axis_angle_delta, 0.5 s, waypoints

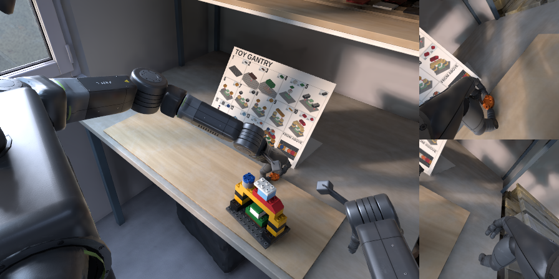R 576 -221 90, 0 0 -100, 100 6 0, 43, tips 16 17 125, 23 76 126, 6 76 125, -10 40 66, -22 39 59. L 611 92 3, -1 0 -100, -100 9 1, 17, tips 17 -26 106, 16 -73 108, 6 -43 69, -10 -41 61, -21 -40 56. Base. Camera 73 -343 705, 43 64 -63, 83 -56 0

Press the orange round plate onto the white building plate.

right position: 0.0 0.0 0.0; thumb: 0.0 0.0 0.0; index: 0.0 0.0 0.0; middle: 0.0 0.0 0.0; ring: 0.0 0.0 -0.1; little: 0.1 0.0 -0.1
left position: -0.7 -0.4 3.5; rotation: -0.50 -0.30 -0.81 0.7; gripper: 1.4; thumb: 0.0 -0.1 0.0; index: 0.0 0.6 -0.1; middle: 0.0 0.0 0.5; ring: 0.0 0.1 0.5; little: 0.0 0.1 0.3
base: 0.0 0.0 0.0
